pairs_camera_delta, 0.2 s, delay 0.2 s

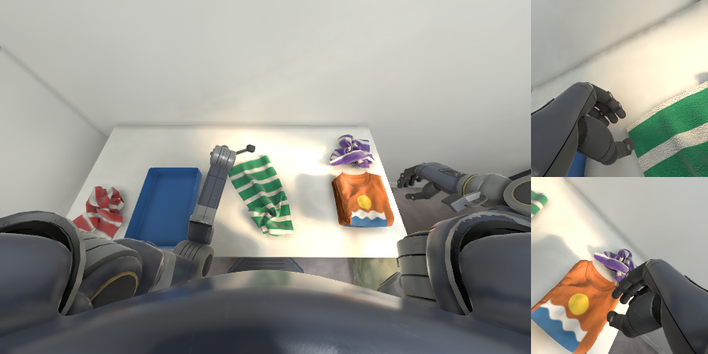R 405 37 508, 0 47 88, -17 -87 46, 18, tips 15 30 124, 21 63 125, 4 63 125, -13 64 122, -28 66 109. L -164 -60 787, 0 47 88, 40 81 -43, 32, tips 15 -23 124, 21 -70 125, 4 -70 125, -13 -71 122, -27 -73 109. Base. Head 0 62. Camera 730, 0 -47 -88

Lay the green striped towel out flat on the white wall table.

R: position x=+0 y=+0 z=+0 grip=+1 thumb thumb_x=+0 thumb_y=+0 thumb_z=+0 index index_x=+0 index_y=+1 index_z=+0 middle middle_x=+0 middle_y=+1 middle_z=+0 ring ring_x=+0 ring_y=+0 ring_z=+0 little little_x=+0 little_y=+0 little_z=+0 | L: position x=-1 y=+7 z=+12 thumb thumb_x=+0 thumb_y=+0 thumb_z=+0 index index_x=+0 index_y=-1 index_z=+1 middle middle_x=+0 middle_y=+0 middle_z=+0 ring ring_x=+0 ring_y=+0 ring_z=+0 little little_x=+0 little_y=-1 little_z=+0
